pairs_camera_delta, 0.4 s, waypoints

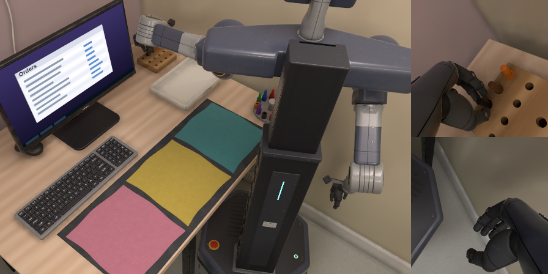R 533 270 1586, -8 85 51, 11 -51 86, 30, tips 15 24 125, 21 69 125, 4 69 125, -12 70 122, -28 72 109. L -267 -400 1777, -3 67 74, 51 65 -56, 17, tips 15 -31 125, 23 -63 125, 6 -63 125, -10 -40 66, -21 -39 59. Base. Camera 1843, 4 -67 -74

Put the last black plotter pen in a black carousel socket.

R: position x=+0 y=+0 z=+0 rotation rx=+0.0 ry=-0.1 rz=+0.1 grip=-1 thumb thumb_x=+0 thumb_y=+0 thumb_z=+0 index index_x=+0 index_y=+0 index_z=+0 middle middle_x=+0 middle_y=+0 middle_z=+1 ring ring_x=+0 ring_y=+1 ring_z=+0 little little_x=+1 little_y=+0 little_z=+0 | L: position x=+0 y=-1 z=-1 grip=-15 thumb thumb_x=+0 thumb_y=-9 thumb_z=+0 index index_x=+0 index_y=+7 index_z=+0 middle middle_x=+0 middle_y=+8 middle_z=+0 ring ring_x=+0 ring_y=+0 ring_z=-2 little little_x=+0 little_y=+0 little_z=-1
